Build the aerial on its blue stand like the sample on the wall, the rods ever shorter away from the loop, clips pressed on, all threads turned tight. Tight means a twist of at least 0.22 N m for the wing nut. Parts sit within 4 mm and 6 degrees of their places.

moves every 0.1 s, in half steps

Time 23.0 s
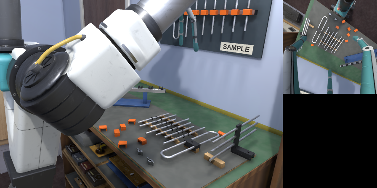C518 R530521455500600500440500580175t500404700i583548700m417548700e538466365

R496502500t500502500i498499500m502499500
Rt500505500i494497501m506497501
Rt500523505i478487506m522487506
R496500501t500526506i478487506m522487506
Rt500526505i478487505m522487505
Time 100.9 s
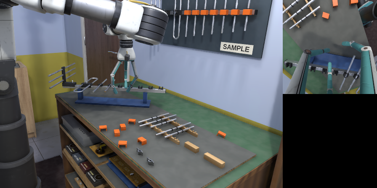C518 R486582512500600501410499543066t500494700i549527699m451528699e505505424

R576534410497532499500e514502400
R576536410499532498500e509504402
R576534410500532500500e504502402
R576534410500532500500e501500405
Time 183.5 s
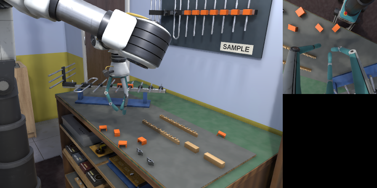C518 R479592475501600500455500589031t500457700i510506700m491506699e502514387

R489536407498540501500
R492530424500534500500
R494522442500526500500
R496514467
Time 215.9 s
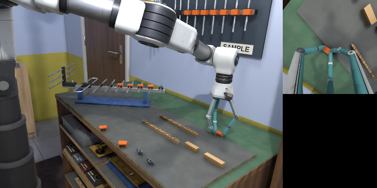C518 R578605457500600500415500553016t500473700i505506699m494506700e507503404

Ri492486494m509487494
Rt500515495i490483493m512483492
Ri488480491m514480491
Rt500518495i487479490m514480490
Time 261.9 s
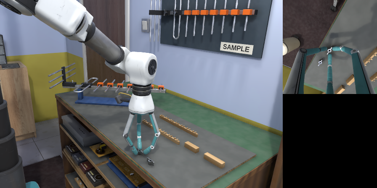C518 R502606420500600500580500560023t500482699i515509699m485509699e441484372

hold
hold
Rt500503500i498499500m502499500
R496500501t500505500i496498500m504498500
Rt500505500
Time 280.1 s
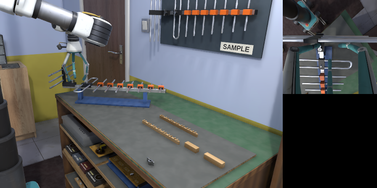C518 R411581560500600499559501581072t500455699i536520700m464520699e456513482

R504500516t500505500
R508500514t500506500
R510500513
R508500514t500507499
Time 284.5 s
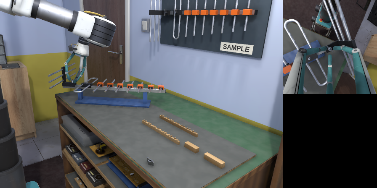C518 R410581553470595495453490588026t500481699i517510699m483510699e462512470

R499502496500542494500t500528489i466481484m534480484
R499502496500542494500t500498502i503502502m497502502
R499500496499542492500t500497502i499500501m489506506
R497500497497542493500t500500501i492497498m494503503
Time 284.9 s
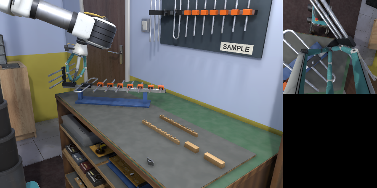C518 R411581553474596502477491597014t500487699i515507699m492505697e462514465

R497502497495542493500t500501499i494498498m500500499
R497502497494540491500t500500499i496499499m500500499
R495502498494540491500t500499500i496500499m497502501
R492500497494540491500t500498501i495501499m497502502e502496499
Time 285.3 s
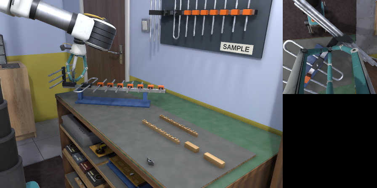C518 R411581552479598505498495600015t500487698i517506699m491505697e462515464

R492500497494542491500
R492500497494542490500t500499500m501500500
R493500498492542490500t500498500m500500499
R491500499492542490500i495502499m499501500
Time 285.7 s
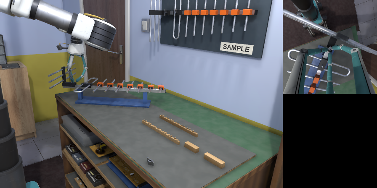C518 R411581551487599506527498596017t500487698i518506699m489506698e462515466

R491500499492542490500t500497501i495502500m498501501
R491500499489542489500t500499500i493501499m500500501
R489500500489540489500t500501500i490500498m504498499
R490500502491532493500i490500498m503498499
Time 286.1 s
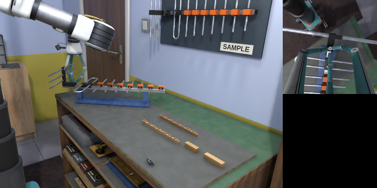C518 R412581551494600503550501587018t500487698i519505700m489507699e460516470

R493500503493524494500t500499500i492501498m500500499
R493500503494518496500t500498500i493502499m498501500
R493500503497514497500i494502499m497502501
R491500504497514497500i493503499m498501501
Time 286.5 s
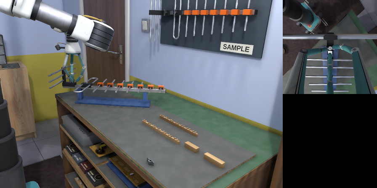C518 R412581551498600500560502580019t500486698i520505699m489507698e459516472

R491500504497514497500t500501500i490501499m502499500
R491500504495514498500t500502499i487500497m504497498
R491500504495514498500m505497498
R491500506495516498500t500501499i489501498m501499499
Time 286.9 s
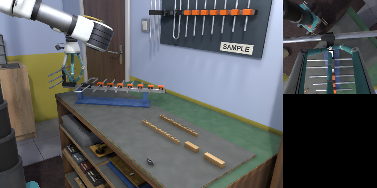C518 R412581550500600498567502575016t500487698i520504699m492505697e458517474

R491500506495516498500t500499500i490502499m498501501e498492512
R491500506495516498500i491502499e501486513
R491500506495514498500i490502499e503482514
R491500506495514498500e503482514
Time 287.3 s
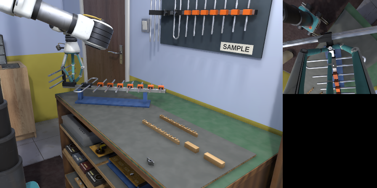C518 R412581550501600494573503568018t500487698i521504699m490506698e458515477

R491500506495514498500e503482512
R496502501500498500500e503500492
hold
hold
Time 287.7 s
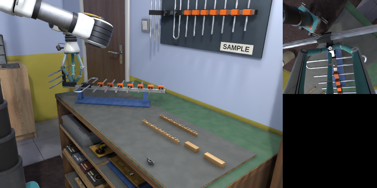C518 R411581550502600493574503567018t500487698i521504699m490506698e458514477

hold
hold
R495500504498506501500
R491500506497510499500
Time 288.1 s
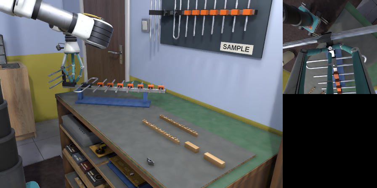C518 R411581550502600494575503567018t500487698i521504699m490506698e458514477

R491500506496514500500i491502498e499492509
R491500506495516498500m499501500e503482512
R492500507495516498500i490503499e503476514
R492500507495514498500i488502499m501500500e502476516
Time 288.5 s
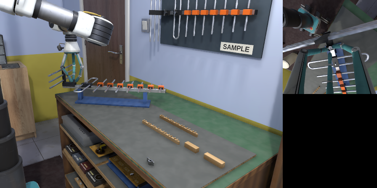C518 R412581550503600491579504561019t500487698i522503699m489506698e458512479

R492500507496514500500t500502499i484500497m504497498e503480512
R492500507496514500500t500503499i483500497m505497498e502490506
R492500507498512501500i484500497
Rt500502499i485501497m501500500
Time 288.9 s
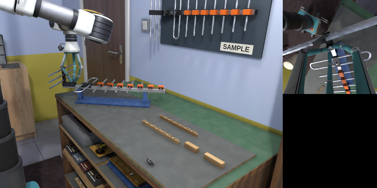C518 R411581549503599488583504555016t500487698i522503699m494504696e458510481

Rt500500499i487502498m498501501
Rt500499500i488503499m496502502
Rt500498500i489504499m495503502
R492500507501496502500i491501499
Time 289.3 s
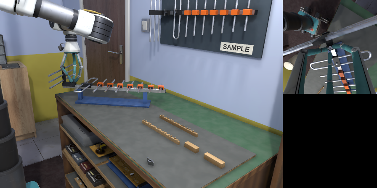C518 R411581549502599488584504554019t500487698i522503699m490505698e458510481

R494500507511466511500t500498501i492501500m497502501
R497500508520434518500t500496501i493502500m497502501
R498494505526418522500t500496501i495503500m496502501
R499488503526420518500t500496501i496504500
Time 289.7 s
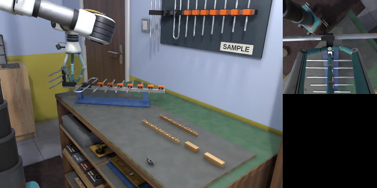C518 R411580551495600499557503582021t500484699i517506699m486508699e461510475

R495472504520446512500i498504500
R498462501
R517472472503494501500i500501500
R545494433497504499500
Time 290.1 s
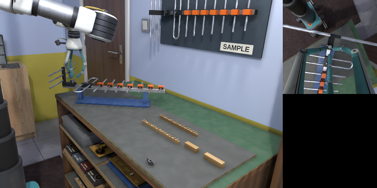C518 R412575549491599505543499590023t500482700i515509699m485509699e464508468

R563508404497508499500e528484386
R570514393497510499500
R570514393497510499500
R568516394497510499500
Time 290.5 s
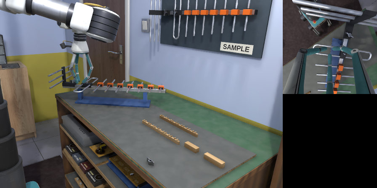C518 R425577530492600504548500588023t500482700i515509699m485509699e468506447

R567514396497510497500
R567516396497512497500
R567516396497510499500
R567518396497510499500e478468373
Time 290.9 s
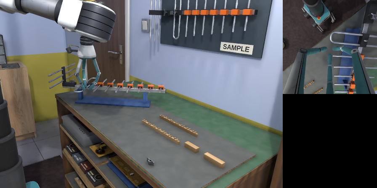C518 R438579511493600504554501584023t500482700i515509699m485509699e467503423

R569518396497510497500e473464377
R567520396497510497500e467464384
R569520396497510497500
R569520396497510499500
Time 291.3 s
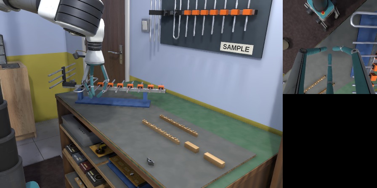C518 R449582495494600503558501581023t500482700i515509699m485509699e461497403

R569520396497510499500
R567520398499510498500
R567520398499510496500
R569522396499512496500
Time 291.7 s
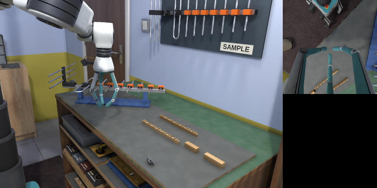C518 R462586476495600503563501577023t500482700i515509699m485509699e453491386

R569520396497510497500
R569520396497510499500
R567520398499510498500
R567520396499510496500
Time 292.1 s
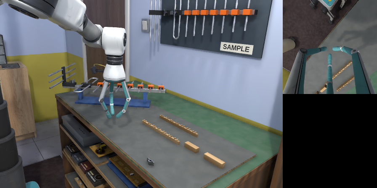C518 R477590455496600502569501573023t500482700i515509699m485509699e445486376

R567520396499510496500
R567518396497510497500
R569520396497510497500
R569520396499510496500
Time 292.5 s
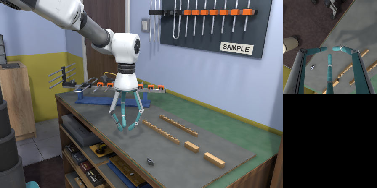C518 R489594436498600501573501568023t500482700i515509699m485509699e439482371

R569520396499510498500
R567518396499510498500
R567518398499510496500
R565518403499510496500
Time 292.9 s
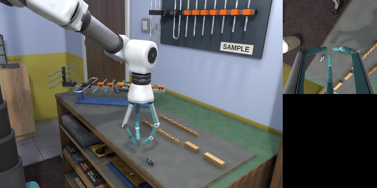C518 R502597417499600501577501564023t500482700i515509699m485509699e437480369

R553516417499508496500
R540512437499506498500
R522506463497504499500
hold
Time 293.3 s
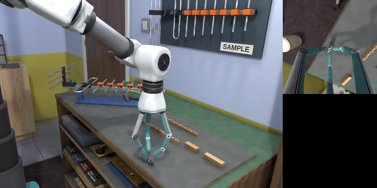C518 R509599406499600500579501561023t500482700i515509699m485509699e438481369

R499500498
R496500501499500498500
hold
hold
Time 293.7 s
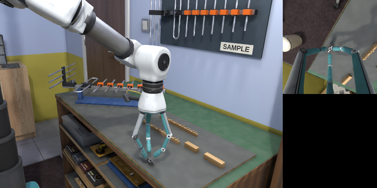C518 R509599406500600500580500561023t500482700i515509699m485509699e438481369

hold
R501516502500502500500
R503532503
R503542503500502500500
R501538502
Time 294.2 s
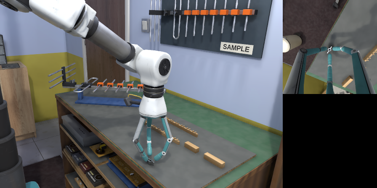C518 R510603407500600500580500560023t500482700i515509699m485509699e440483371

R498524501
hold
hold
R496500500
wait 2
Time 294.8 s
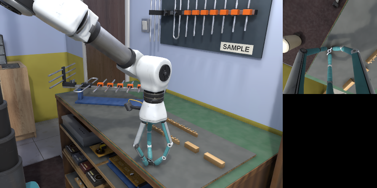C518 R510606407500600500580500560023t500482700i515509699m485509699e440484372

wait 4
Rt500506500i496498500m504498500
hold
Rt500506500i496498500
Rt500506500i496497500m504498500
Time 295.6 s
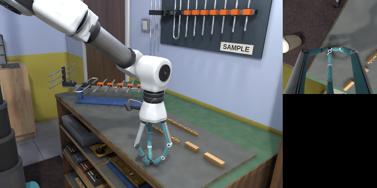C518 R510606406500600500580500560014t500487700i512508700m488507699e440484372

Rt500501499i496497500
Rt500500499i496497500m499500500
Ri495496499
Ri494496499
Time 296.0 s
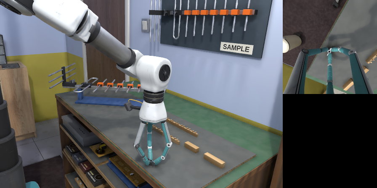C518 R510606406500600500580500560012t500487700i508505700m488507700e440484372

Rt500505498i495497498m507496498
Rt500510497i492495496m513492496
Rt500507498i497497498m509495498
Rt500507498i495496497m508494497
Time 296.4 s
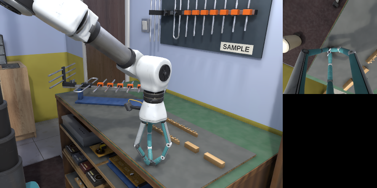C518 R510606406500600500580500560009t500488699i507504699m490507700e440484372

Rt500508498i493495497m509492496
Rt500508497i491495496m510491495
hold
Rm509491496
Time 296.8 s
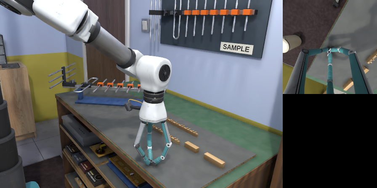C518 R510606407500600500580500560008t500488699i507504699m490507699e440484372

Ri492495497
hold
R496486501
R494462502i493496497m510490495
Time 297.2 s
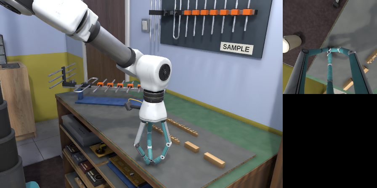C518 R510605407500600500580500560008t500488699i507504699m489506700e440484371

R484448524
R464448557500498500500
R448460587500494500500
R440470605500492500500
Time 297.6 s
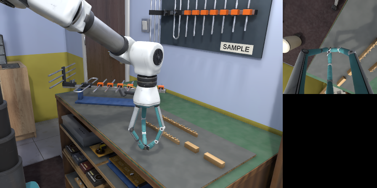C518 R504597417500600500579500561008t500488699i507504699m489506699e438481369

R436478611500494500500
R434480612500494500500
R434480612500494500500
R436480611501494502500
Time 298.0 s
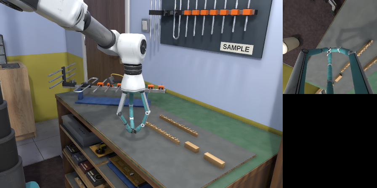C518 R494593437501600499577500564008t500488699i507504699m489506699e440482371

R437482613501494502500t500509497i494495497m509489495e530518527
R437482613500492500500e535516534
R435480614500492500500
R434480612500492500500
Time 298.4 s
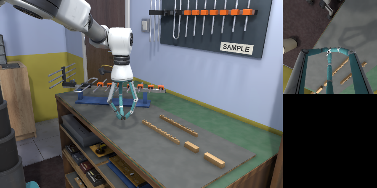C518 R484590455500600499574500567009t500488699i506503699m489505699e446486378

R434480612501494502500i495496498m510490495
R436480611503494501500
R436480611503494501500
R436480611500494500500
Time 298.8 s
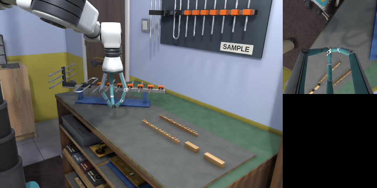C518 R473586475500600500571500570009t500488699i507503699m489505699e454491388

R434480612500494500500
R437480613500494500500e543526588
R436482611500492500500e540522592
R436480611500492500500e538520601
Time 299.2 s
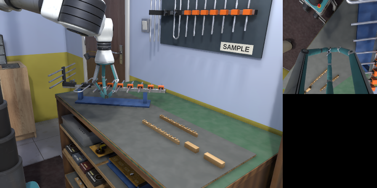C518 R462582495500600500568500573009t500488699i507503699m489505699e462497405

R434480612500494500500e533520605
R434480612500494500500i496495498m510491495
R434482612500494500500
R436484611502494499500
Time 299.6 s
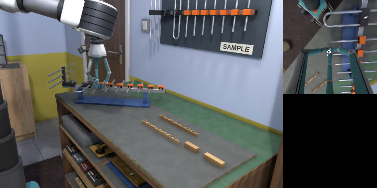C518 R449578518500600500565500576009t500488699i507503699m489505699e468501426

R436484611502494499500
R436486611502492499500
R436486611500492500500e496502622
R437488608500494500500
